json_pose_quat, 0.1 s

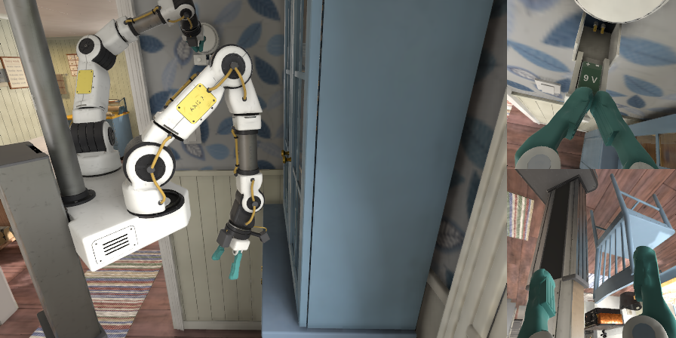R 172 -278 163, -40 14 -91, -17 -98 -7, 72. L 486 171 725, 62 54 -57, 66 -75 0, 0. Camera -203 -749 653, 68 65 -35, 68 -73 -3
{"right": {"position": [0.172, -0.278, 0.163], "rotation": [0.053, -0.974, 0.078, 0.208], "gripper": 0.072}, "left": {"position": [0.486, 0.171, 0.725], "rotation": [0.161, -0.831, -0.311, -0.432], "gripper": 0.000}}

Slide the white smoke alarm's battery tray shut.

{"right": {"position": [0.172, -0.278, 0.162]}, "left": {"position": [0.473, 0.161, 0.720], "rotation": [0.179, -0.807, -0.301, -0.475]}}
